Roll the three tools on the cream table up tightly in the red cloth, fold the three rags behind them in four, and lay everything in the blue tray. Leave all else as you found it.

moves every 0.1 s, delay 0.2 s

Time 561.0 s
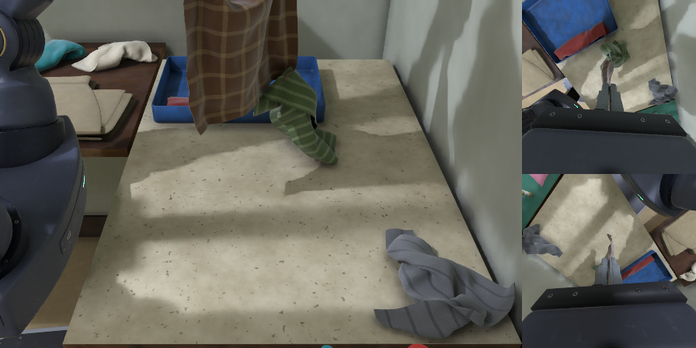C536 R476558439499600500419499559002e435511373 L511556479500600500586500448003e437521488

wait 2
R500500499
R501500497500499499500 L500500498499499500500
R504501494499498498500 L501501497499498499500
R509502490499497498500 L503503495499497498500
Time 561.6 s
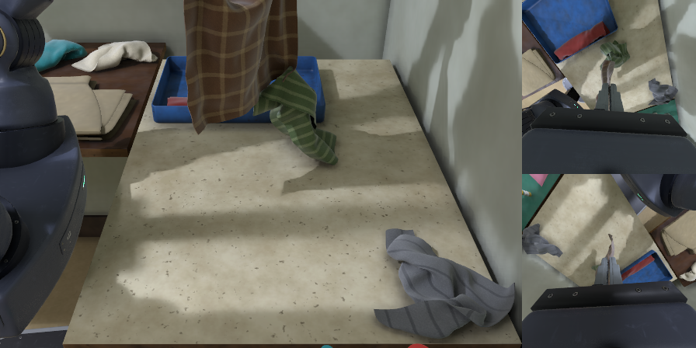C536 R476559438500600500419500558002e435511373 L511556479500600499586499449003e437521488

R514504486499496497500 L504504493499496497500
R518505482498494496500 L506506490499496496500
R520506480498493496500 L507506489498495496500
R521506479498492496500 L508506489498495496500
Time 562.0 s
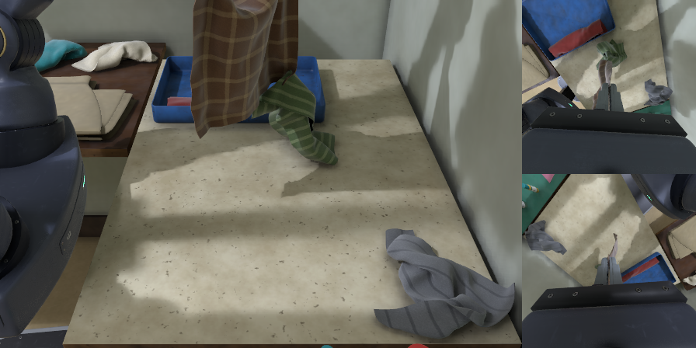C536 R482560433504600498416504553002e435511370 L513558477504600498588496453003e436521488

R521507478498492495500 L509507489498494496500
R520506479498493495500 L508507489498494495500
R521506479498493495500 L508507489498494495500
R521506479498492495500 L508507490498495495500
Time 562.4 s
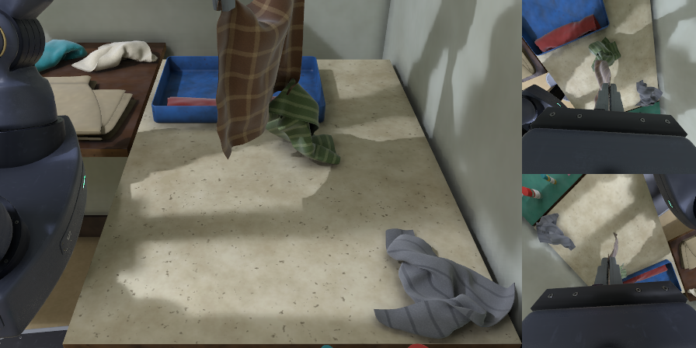C536 R491563425510599496411511544002e436511366 L517561472510599496591489460003e436521488

R522507479498492495500 L508507490498495496500
R521507479498493495500 L507507489498494496500
R520507479498493495500 L507508488498494495500
R520508478498493495500 L505510487499494495500
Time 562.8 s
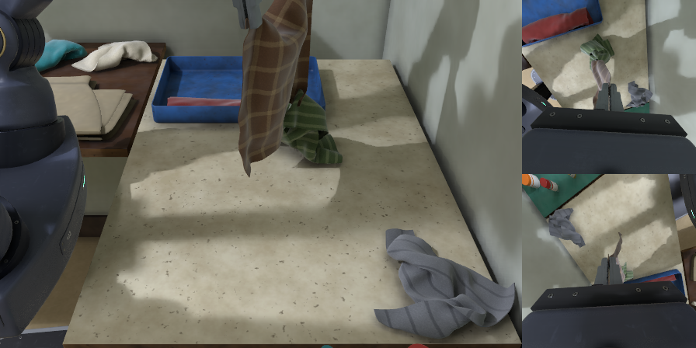C536 R500566416517598494408518534002e436511362 L521565468516599494593483468003e436521488

R518509479498493495500 L504510486499494495500
R518510479499493495500 L503511485499493495500
R517511479499493495500 L502512485499493495500
R517512478500493495500 L502512485499493495500
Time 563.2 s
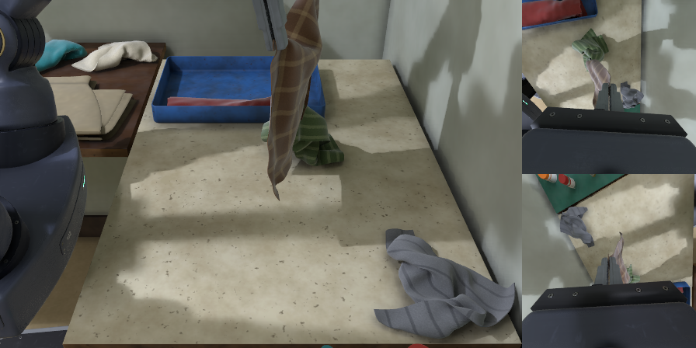C536 R508570408524597494406525524002e436511358 L523569463523597494594476477003e434519487

R517511479500493495500 L502512485499493495500
R517511478499493495500 L502512484499493495500
R518511479499493495500 L501512484500493495500
R517511480499493495500 L502512485500493496500
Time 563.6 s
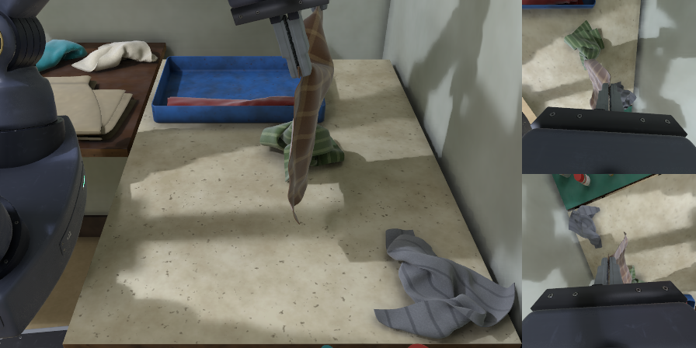C536 R516576398531595496406532513002e436511353 L525575456531595496594469488003e433518486

R517511479499493495500 L502512485499493496500
R515510481499493496500 L502511486499494496500
R513508484500495496500 L501509488499495496500
R509505489500496497500 L500506492500496497500
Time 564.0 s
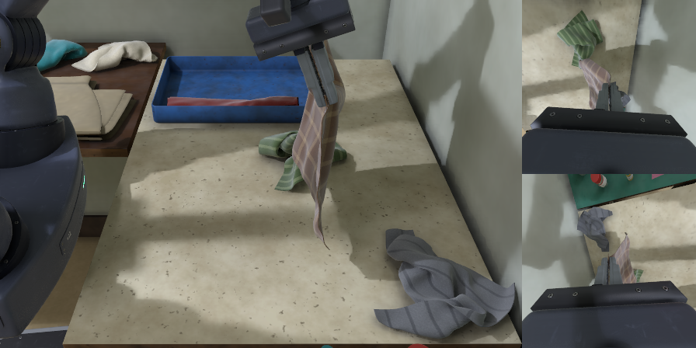C536 R523580391537593498407537504002e436512350 L526580450536593498593464496003e433517483

R505503493 L499503495500498498500
R502501497500499499500 L499501498500499499500
R500500499
hold
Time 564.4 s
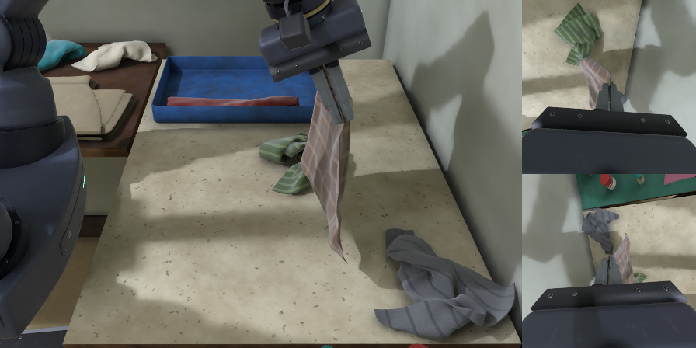C536 R526582387539592500408539501002e436513348 L526582448538592500592462499003e433517482

L499499500
hold
hold
R499499501
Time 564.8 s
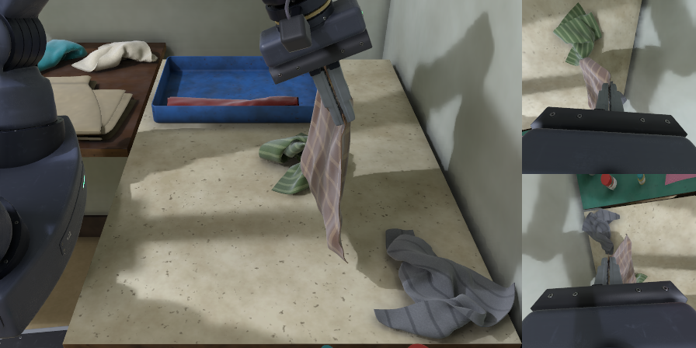C536 R526582387539592500408539501002e436513348 L526582448538592500592462500003e433517482

L499499501
hold
hold
hold
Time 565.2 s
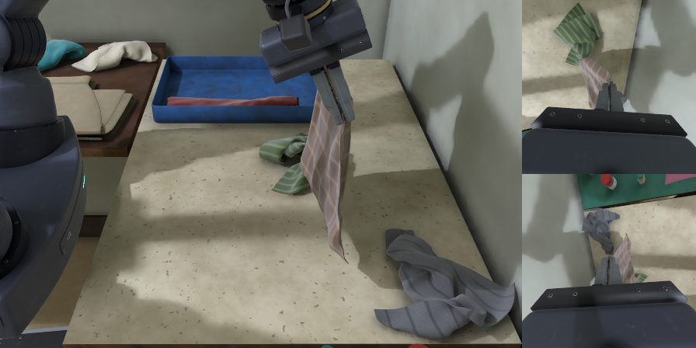C536 R526582387539592500408539501002e436513348 L526582448538592500592462500003e433517482

R497501500 L497501500
R494503500 L494504500
R489508499 L490508499500500499500
R486512499500500499500 L486512499
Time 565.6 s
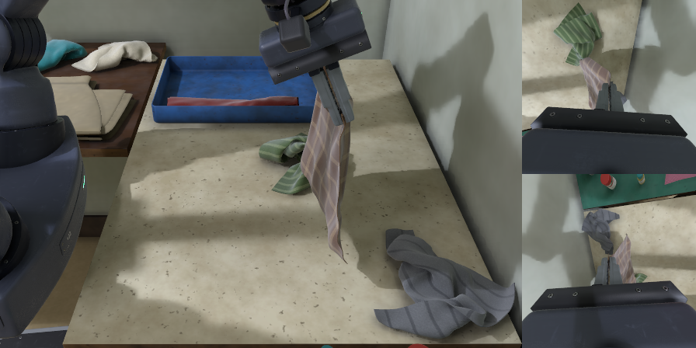C536 R525583387539592500408539501002e436512348 L525583448539592500592461500003e432517482

R483515498 L482516498500500498500
R480517498500499499500 L480518498
R478519498500499499500 L479519497500500498500
R479519498500500498500 L479519497
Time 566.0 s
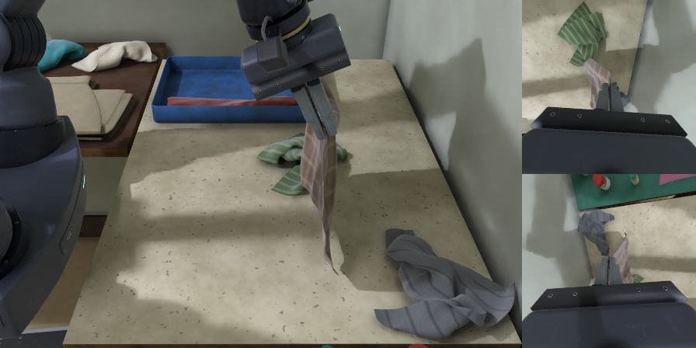C536 R519589386540591500409540501002e432511346 L519589447541591500591459500003e428515483

R480519498 L479519497500500499500
R480519497500500499500 L480519498500500499500
R479519498 L480519498
R479519498500499499500 L479519498500500499500
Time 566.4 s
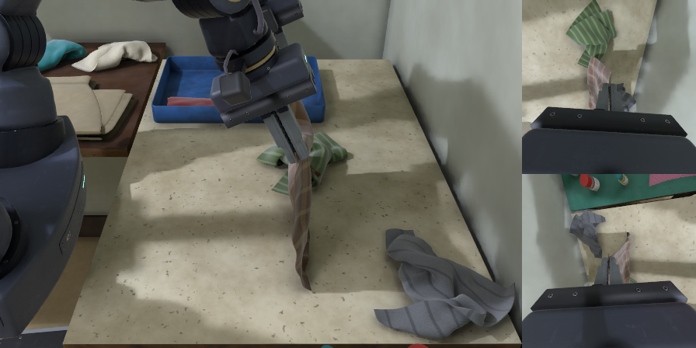C536 R510597386542591500409542501002e428510345 L511597446542591500591458499003e424513484

R480519499 L480519499
R480519499500500500500 L480519499
R480519500 L480519500
R480520500500500501500 L480520500500500501500
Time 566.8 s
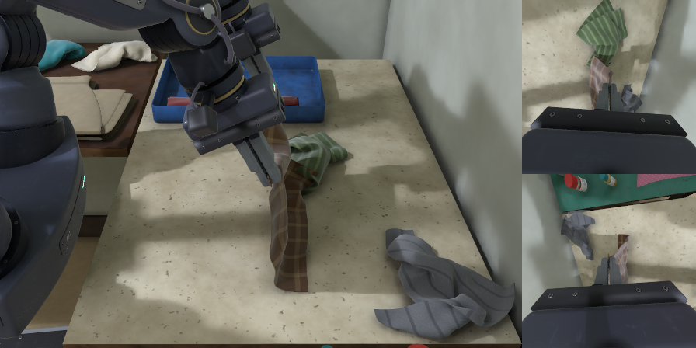C536 R502605385543590500410543500002e425510345 L503605446543590500590457499003e422512483

R479520500 L480520500
R480520500500500501500 L480521499500500501500
R480520500500500501500 L480520500500500501500
R480520500500500502500 L480520500500500501500
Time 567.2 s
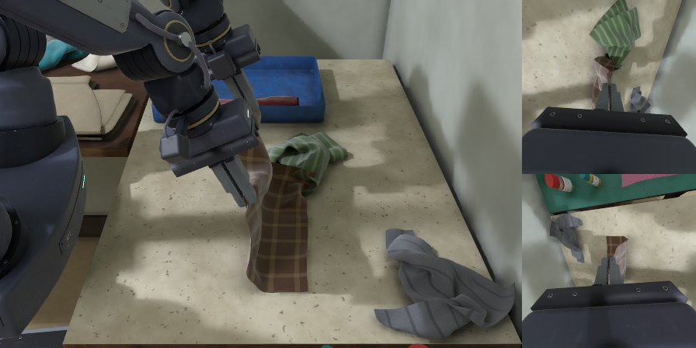C536 R494614385542591500409542500002e426509345 L495614446542591500591458499003e421511482

R480520500 L480520500500500501500
R480520500 L480520500500500501500
R480520500500500501500 L480520500500500501500
R480520500 L480520500500500501500
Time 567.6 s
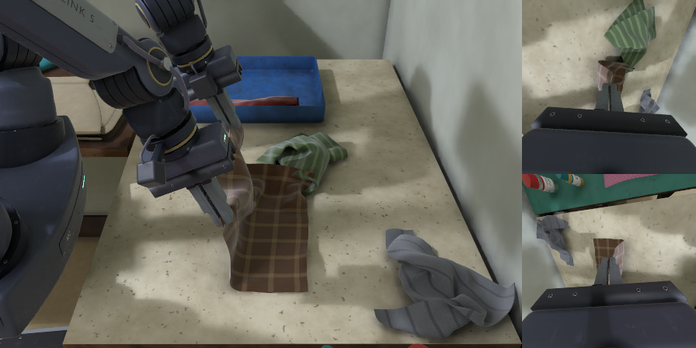C536 R487622385540592500408540501002e428510348 L487623446541591500591459499003e422511479

R480520500499500501500 L479520500500500502500
R479520500500500502500 L479521500500500502500e508503491
R479520500500500503500 L478521500500499503500e510503490
R478521499500500504500 L478521500500500504500e511504488
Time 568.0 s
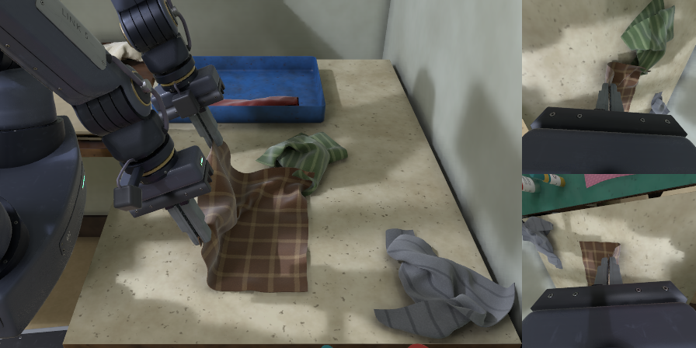C536 R479631385538592500408538500002e432510352 L479631446539592500592461499003e425512475

R477521500500500505500 L478520500500500505500
R477521500500500506500 L477521500500500506500
R477520500500500506500 L477520500500500506500
R476519499500500506500 L476520500500500506500
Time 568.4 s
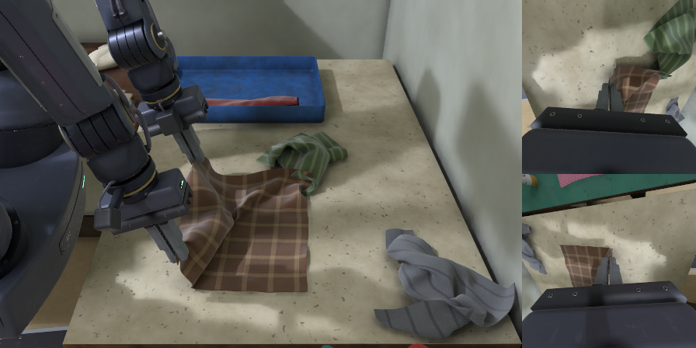C536 R470640385532595500405532501002e438512357 L470640446532595500595468499003e429513470

R474518500500499507500 L475519500500500507500
R474518500500499508500 L474517500500500508500
R477515500500500508500 L477514500500500508500
R479512500500500507500 L479512500500500507500
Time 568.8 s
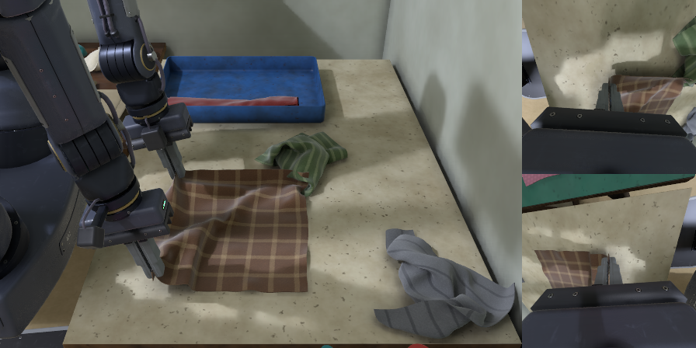C536 R460647385523597500403523500002e445516361 L461648446523597500597477499003e434516466

R484508500500500505500 L484509500500500505500
R489506500500500503500 L489506500500500503500
R495502500500500502500
hold
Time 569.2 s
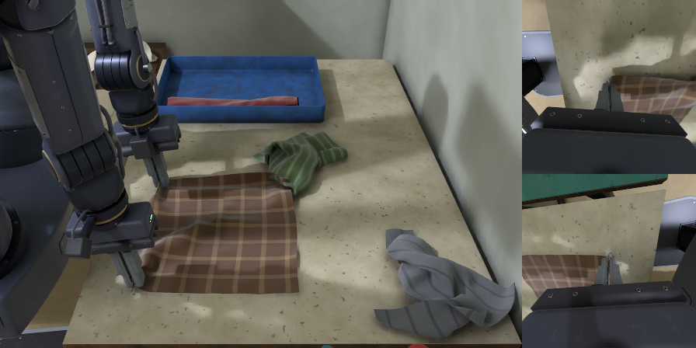C536 R454651385515599500401515500002e450519363 L454652446516599500599484499003e438518464

hold
R499500500
L499500500
hold
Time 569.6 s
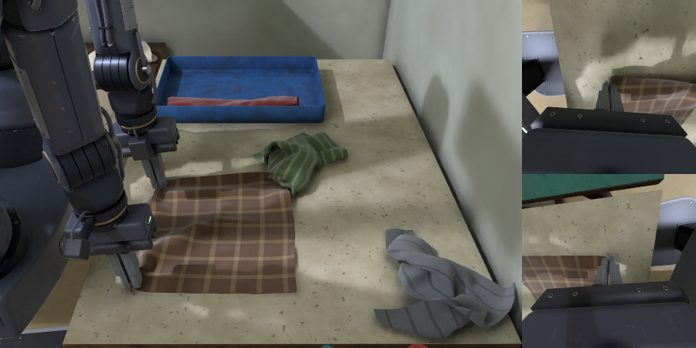C536 R453651385514599500401514500002e450519363 L454652446515599500599485499003e438518464

hold
R499500500500501499523
R499499500
R498497500
